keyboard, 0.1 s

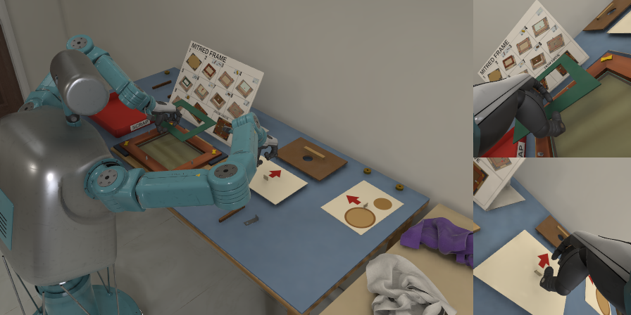R 96 894 1216, -1 100 1, 73 0 68, 10, tips 18 29 106, 18 65 108, 6 43 74. L -238 892 1426, 9 99 10, -70 13 -70, 15, tips 17 -25 107, 17 -66 109, 6 -45 62. Base. Camera 973, 0 58 81, 100 0 0

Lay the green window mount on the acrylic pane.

R> x1 L> x15 B -8 -3 0.0
